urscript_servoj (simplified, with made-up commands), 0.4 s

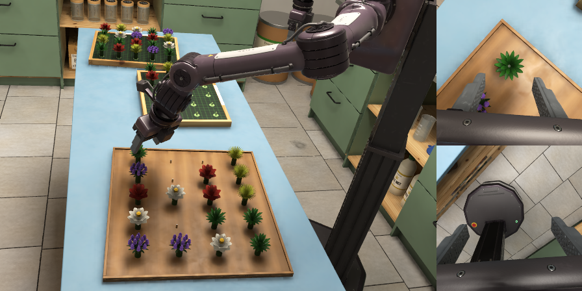R joints 148 27 -146 143 -39 16 -172, 308 -155 205, 0 0 -100, 0 -100 0, 110. L joints 87 88 -111 83 -43 12 69, 476 542 89, 40 -15 -90, -35 -94 0, 62. Torso joints 850. Base. Camera -7 1368 780, 27 -77 -57, -90 -42 14
right: servoj([2.5824, 0.4638, -2.5510, 2.4945, -0.6878, 0.2767, -3.0085])
right: rq_move(0)
left: servoj([1.5202, 1.5285, -1.9349, 1.4561, -0.7450, 0.2112, 1.2034])
left: rq_move(111)
set_torso([0.850])
set_base([0.000, 0.000, 0.0000])

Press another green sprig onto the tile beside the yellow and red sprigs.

right: servoj([2.5817, 0.4634, -2.5511, 2.4933, -0.6877, 0.2772, -3.0090])
left: servoj([1.4454, 1.4200, -1.9597, 1.3690, -0.6417, 0.2295, 1.2522])
set_base([0.000, 0.000, -0.0003])
